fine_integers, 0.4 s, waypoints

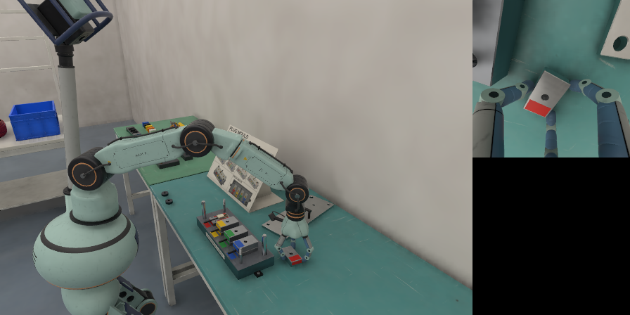R 525 -379 19, 0 -1 -100, 99 -12 0, 63, tips 0 -39 147, 35 20 147, -34 20 147. Base. Camera -65 -1076 765, 43 81 -39, 88 -48 -2
52511,-37925,1923,23429,20824,-101,6331,0,-3918,14662,3470,2013,14685,-3442,1971,14666,0,0,0

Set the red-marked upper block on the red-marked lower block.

52514,-37926,1944,23426,20823,-100,4685,0,-3131,14537,2200,1279,14520,-2530,1425,14497,6,-1,0
